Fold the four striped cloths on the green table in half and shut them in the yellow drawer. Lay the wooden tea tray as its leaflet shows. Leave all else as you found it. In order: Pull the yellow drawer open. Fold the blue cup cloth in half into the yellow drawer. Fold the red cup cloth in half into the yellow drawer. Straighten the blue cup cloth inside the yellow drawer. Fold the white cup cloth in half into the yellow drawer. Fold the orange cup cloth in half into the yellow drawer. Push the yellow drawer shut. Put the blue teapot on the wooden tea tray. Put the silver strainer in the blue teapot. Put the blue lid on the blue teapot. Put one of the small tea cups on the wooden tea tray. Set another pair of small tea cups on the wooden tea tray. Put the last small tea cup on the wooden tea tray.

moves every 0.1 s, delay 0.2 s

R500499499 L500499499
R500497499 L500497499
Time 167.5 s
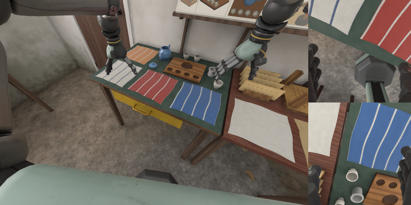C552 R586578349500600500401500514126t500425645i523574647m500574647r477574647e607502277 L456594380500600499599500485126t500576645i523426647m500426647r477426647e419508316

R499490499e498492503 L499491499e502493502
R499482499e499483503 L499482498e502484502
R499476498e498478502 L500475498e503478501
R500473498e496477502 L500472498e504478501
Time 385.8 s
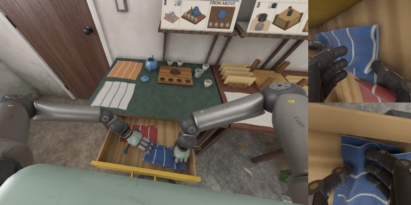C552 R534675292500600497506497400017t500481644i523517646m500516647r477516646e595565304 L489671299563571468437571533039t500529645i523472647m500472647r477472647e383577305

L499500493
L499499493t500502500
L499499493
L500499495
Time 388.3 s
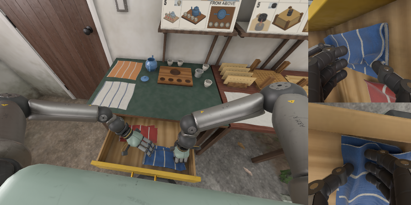C552 R534675292500600497506497400017t500481644i523517646m500516647r477516646e595565304 L490665295562571467437571532039t500529645i523472647m500472647r477472647e382574304

L502495499
L502495498
L502495499
L502496499
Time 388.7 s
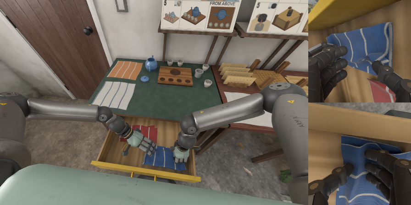C552 R534676292500600497506497400017t500481644i523517646m500516647r477516646e595565304 L491663295563571468437571532039t500529645i523472647m500472647r477472647e382573305

L502497498
hold
hold
L500499500
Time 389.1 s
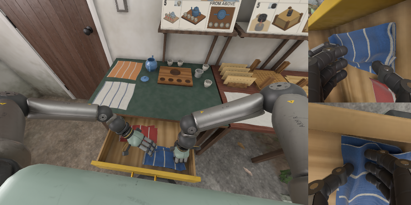C552 R534676292500600497506497400017t500481644i523517646m500516647r477516646e595565304 L491662295563571467437571532039t500529645i523472647m500472647r477472647e382573305

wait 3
R500499499 L500498500502503501500
R500497499t500499501i500501500m500501499r500501500 L500497501503505502500
R500496500m500502499 L501496501504506503500
R501495500m500502500 L500496501505506503500
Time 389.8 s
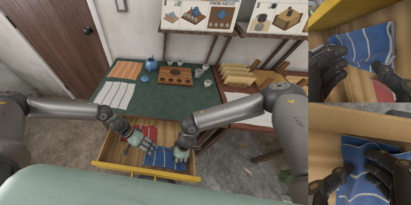C552 R534675292500600497506497400017t500481644i523517646m500516647r477516646e595565304 L491661295561572467437570535039t500529645i523472647m500472647r477472647e382573305

R501495499r500501500 L500496501505507503500
R500495499 L500496501505508503500
R500495499 L500496501505508504500
R501495499 L500496502506508504500
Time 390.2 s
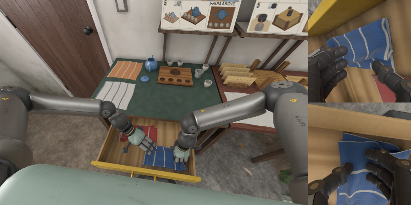C552 R534673292500600497506497400020t500480645i523517646m500518647r477517646e596564304 L491660296555577466438564546039t500529645i523472647m500472647r477472647e385570308

R501495499 L500496502506509504500
R500495499t500498500i500502500m500502500r500502500 L500497501506509504500
R500496499t500495500i500506500m500505500r500506500 L501498501506509504500
R500496499500501500500t500491500i500509500m500509500r500509500 L501498501507509504500
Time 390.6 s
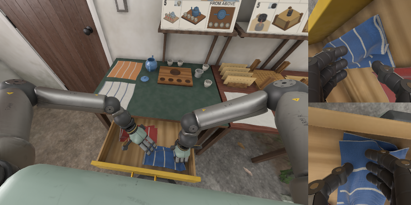C552 R534671292500600497506497400020t500480645i523517646m500518647r477518646e596563304 L490659297546582467442556559039t500529645i523472647m500472647r477472647e389568313

R500496500500502500500t500489500i500511500m500511500r500511500 L501498500507510505500
R499497500500502500500t500489500i500510500m500510500r500510500 L500499500507510505500
R499497500501502500500 L501500500507510505500e519490513
R499497500501503500500 L501500500507510505500
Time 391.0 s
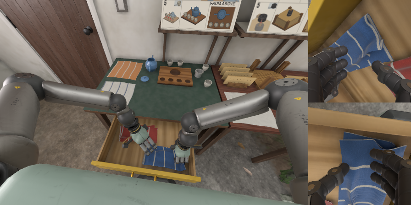C552 R533670292500600497504497400037t500472645i523527646m500527647r477527647e596562304 L490658298536588470448546572039t500529645i523472647m500472647r477472647e395565317

R499497500500503500500t500498500 L501500500507510505500
R498497500500503500500 L502500499507510504500
R498497500 L501501499507510504500
R498497500501502500500 L500502500507510505500
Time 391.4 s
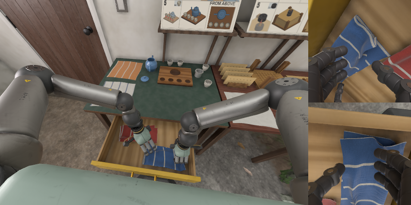C552 R533669293500600498501498400047t500466645i523532646m500532647r477532647e596561304 L490659298526593475457535583039t500529645i523472647m500472647r477472647e404561322

R498497500501503500500 L501502500507510505500
R497498500 L502503499507510504500
R497498500500502500500 L501503499506509504500
R497498501500503500500 L501503499506509504500
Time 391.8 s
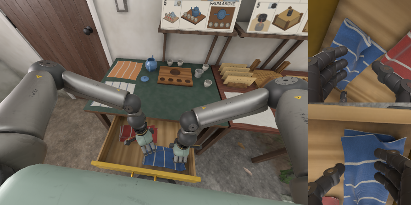C552 R532668293500600499497499400048t500466645i523532646m500532647r477532647e595561304 L491660299516597481469523592039t500529645i523472647m500472647r477472647e412559326

R497498501 L501503499506509504500
R498498501501502500500 L501504499506508504500
R498499501501502500500 L500504499506508504500
R497499501500502500500 L500503499505508503500
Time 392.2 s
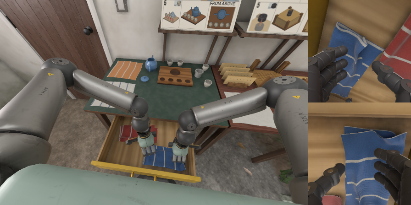C552 R531667294500600499494499400048t500466645i523532646m500532647r477532647e594561305 L491662299509599488481513597039t500529645i523472647m500472647r477472647e421559329

R497499500500502500500 L501503499505507503500
R497499500 L501504499505506503500
R498499500500501500500 L500504499504506503500
R498499501 L500503499504506503500
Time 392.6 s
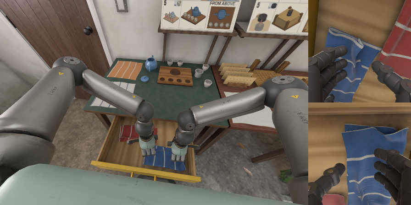C552 R529667294500600499491499400048t500466645i523532646m500532647r477532647e593561305 L491663299503600496491505600039t500529645i523472647m500472647r477472647e429558330

R499499500501501500500
L500500499
hold
hold
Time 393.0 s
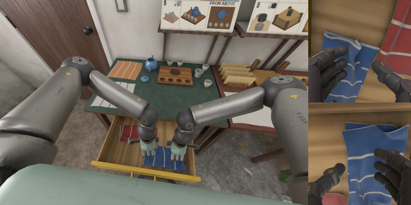C552 R529667295500600500489500401048t500466645i523532646m500532647r477532647e592561306 L491665299500600500497500600039t500529645i523472647m500472647r477472647e435559330

R501499499 L504500498500501500500t500499500i500502500m500502500r500502500e505498501
R502498499 L507500496500503500500t500500501i500501500m500501500r500501500e510497501
R504498499500501500500 L509501496500504500500t500496499i500502499m500502499r500503499e511501500
R504498499 L510502496500504500500t500499500i500502500m500501500r500502500
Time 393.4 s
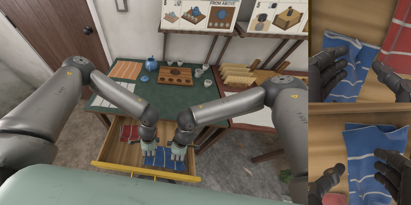C552 R529667295500600500489500401048t500466645i523532646m500532647r477532647e593561306 L492665298500600500499500600039t500529645i523472647m500473647r477472647e436558331

R504498499 L510504496500504500500i500501500r500501500
R504497499500501500500 L509504497500505500500t500496500i500502500m500502500r500502500
R505496499 L508505497500505499500t500499500i500501500m500501500
R505496499500501500500 L506507497500505499500t500499500
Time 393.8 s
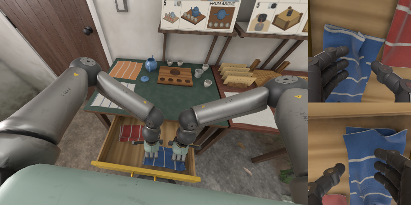C552 R531666295500600500488500401048t500466645i523532646m500532647r477532647e594560305 L496666297500600500505500600036t500528645i523474647m500474646r477474647e441560331

R505497499 L505509497t500495499i500504500m500503500r500504500
R505497499500501500500 L504509497t500499500i500501500m500500501r500501500
R504497499 L502509499t500495499i500502499m500502499r500502499
R504497499 L501509499t500501501i500499500m500499500r500499500
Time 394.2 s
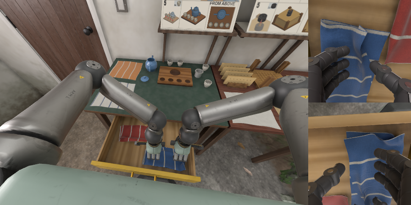C552 R533665294500600500487500401048t500466645i523532646m500532647r477532647e597559304 L499670296500600500511500599031t500525644i523476646m500476646r477477647e444562330

R503498499500501499500 L500508499m500501500
R503498499 L500507499m500499501
L500504499
Lt500501500
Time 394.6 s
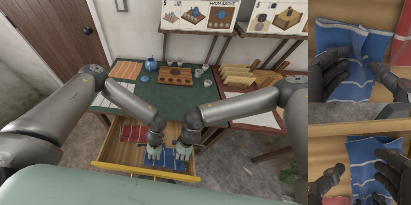C552 R535664294500600500485500401048t500466645i523532646m500532647r477532647e598558303 L499674296500600500511500599031t500524645i523476646m500476646r477477646e445565330

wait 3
Lt500498500i500501500m500503500r500501500
Lt500495500i500505500m500506500r500505500
hold
Lt500495500m500506499r500505500
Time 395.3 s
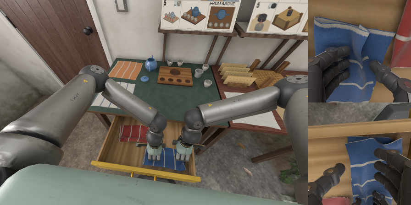C552 R535664294500600500485500401048t500466645i523532646m500532647r477532647e599558303 L500675296501600500511500599031t500525645i523476646m500477647r477477646e445566330

Lt500495500i500505500m500506499r500505500
Lt500495500m500506500r500505500
Lt500495500i500504500r500505500
Lt500495500i500505500m500505500r500505500
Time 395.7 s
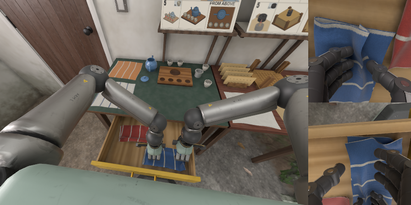C552 R535664294500600500485500401048t500466645i523532646m500532647r477532647e599558303 L500675296501600500511500599018t500519645i523482646m500484646r477483647e445566330

Lt500495500m500505500r500505500
Lt500495500i500505500m500506500r500505500
Lt500495500i500505500m500505500r500505500
Lt500495500i500505500m500506500r500505500
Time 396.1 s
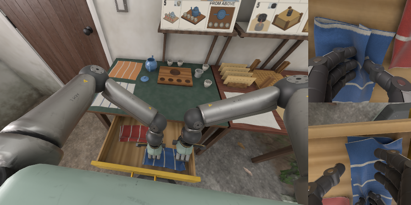C552 R535664294500600500485500401048t500466645i523532646m500532647r477532647e599558303 L500675296500600500511500599007t500514645i523487646m500489647r477488647e445566330

Lt500495500i500505500m500506500r500505500
Lt500495500i500505500m500506500r500505500
Lt500494499i500505500m500507499r500505500
Lt500498499i500505500m500504499r500505500
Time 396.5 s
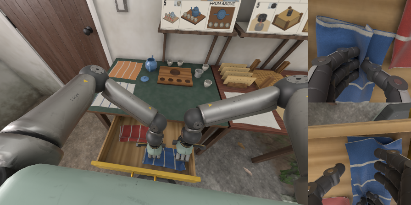C552 R535664294500600500485500401048t500466645i523532646m500532647r477532647e599558303 L500675296500600500511500599000t500511646i523492647m500493648r477494647e445566330

Li500505500r500504500
Lt500494498i500501500m500506498r500501500
Lt500491497i500502499m500508497r500501499
Lt500487495i500502498m500509496r500503498
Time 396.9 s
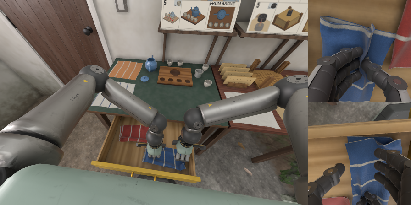C552 R535664294500600500485500401048t500466645i523532646m500532647r477532647e599558303 L500675296501600500511500599000t500511646i523497647m500493648r477499647e445566330

Lt500487494i500503498m500510496
hold
hold
hold
